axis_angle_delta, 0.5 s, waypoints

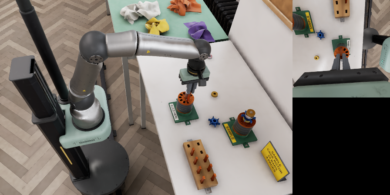R 507 -118 197, 0 0 -100, -100 2 0, 7. Base. Camera 176 -701 976, 14 60 -79, 97 -23 0

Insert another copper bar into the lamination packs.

position: 0.0 -0.1 -0.9; gripper: 0.0
base: 0.0 0.0 0.0
